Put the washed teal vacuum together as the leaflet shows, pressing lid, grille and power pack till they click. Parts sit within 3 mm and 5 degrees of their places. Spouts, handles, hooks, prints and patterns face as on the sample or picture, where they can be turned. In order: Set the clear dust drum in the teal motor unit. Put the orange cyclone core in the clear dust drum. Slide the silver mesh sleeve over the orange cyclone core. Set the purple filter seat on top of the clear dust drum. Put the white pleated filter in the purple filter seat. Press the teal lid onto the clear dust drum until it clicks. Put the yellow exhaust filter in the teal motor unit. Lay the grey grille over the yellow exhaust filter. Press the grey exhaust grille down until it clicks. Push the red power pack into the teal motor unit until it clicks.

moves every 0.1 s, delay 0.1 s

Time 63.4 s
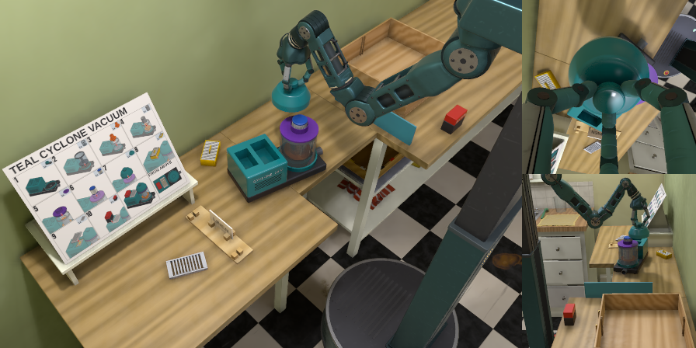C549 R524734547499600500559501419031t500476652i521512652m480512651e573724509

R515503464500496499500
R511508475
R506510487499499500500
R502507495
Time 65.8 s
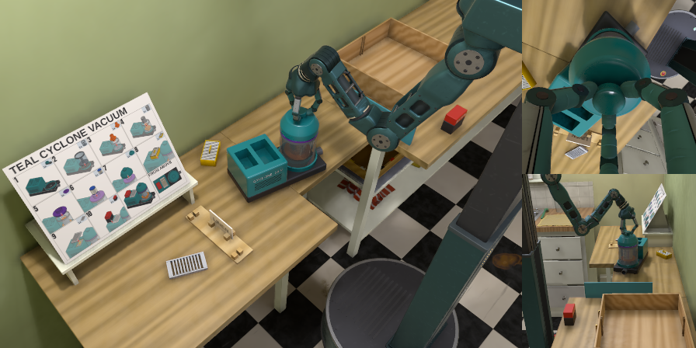C549 R530750532499600501563502422030t500476651i521512651m481511650e586735495

hold
hold
R500513501498500497500t500515494i480489491m519489491
R500508501t500499500i499500500m501500500
R500504501i500500501m500500501
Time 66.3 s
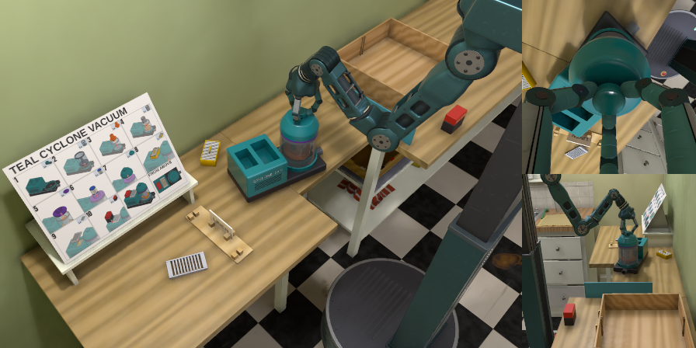C549 R530750532499600501563501422030t500476651i521512650m480511650e586735495

R501500500t500499500i501500500m499500500
R501498500t500499500i501500500m499500500
Rt500498500i501501499m499501499
Rt500493501i505503500m494504500
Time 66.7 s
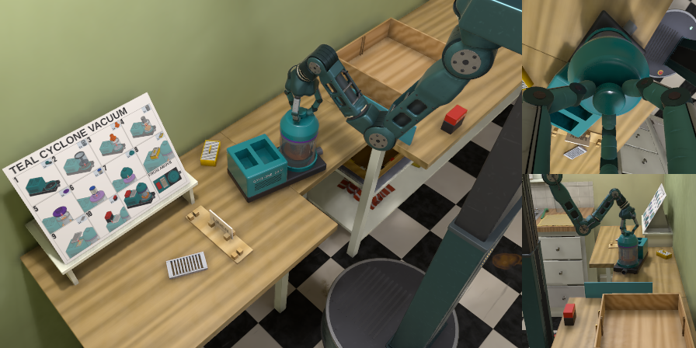C549 R530750532501600500563499422036t500473651i523513651m478513651e585735496

Rt500493501i506503501m492505501
Rt500495501m494504501
hold
R499495500
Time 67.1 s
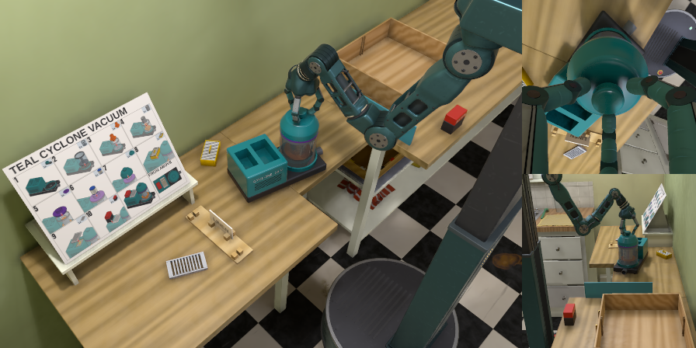C549 R530750532501600500563499422049t500467652i528516652m471517652e585735496

R500488500
R500482500
R501479500t500502500i498499500m501499500
R500480500500500501500t500507500i493496500m506496500
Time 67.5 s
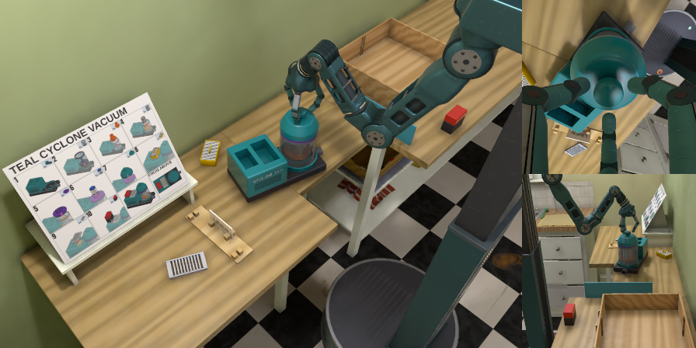C549 R530745532501600500563499422051t500466652i529517652m471517652e583734497

R500485500t500505500i496498500m504498500
R500492500t500507498i490494497m510494497
Rt500501500i499499500m500500501
Rt500503501i497499501m502499501
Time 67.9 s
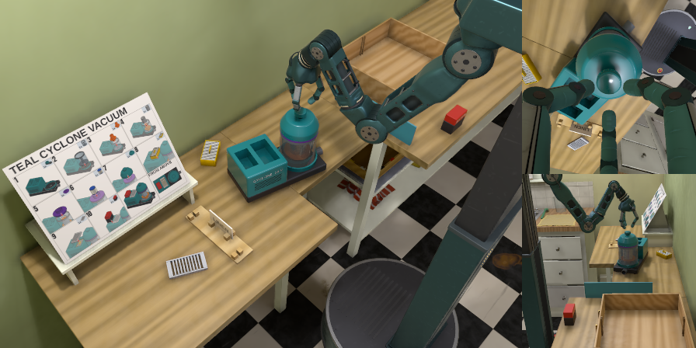C549 R530739532500600500563500422038t500473652i523513652m476514651e579731499

Rm501499502
Rt500502500i499500500m502499500 B501500501
Rt500513495i484491492m517490492 B507500510
Rt500501500i499500500m502499500 B519500526
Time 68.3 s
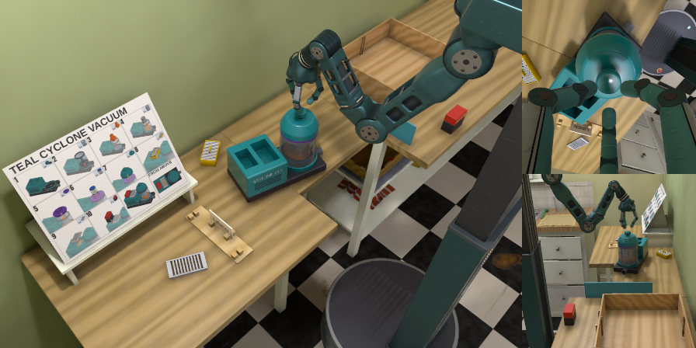C549 R530739532500600500563500422033t500475652i521512652m478513653e579731499

Rt500506498i492495497m508495497 B532501542
R495503502t500495503i507504504m493504504 B541502553
B546502560
R496502501 B546502560
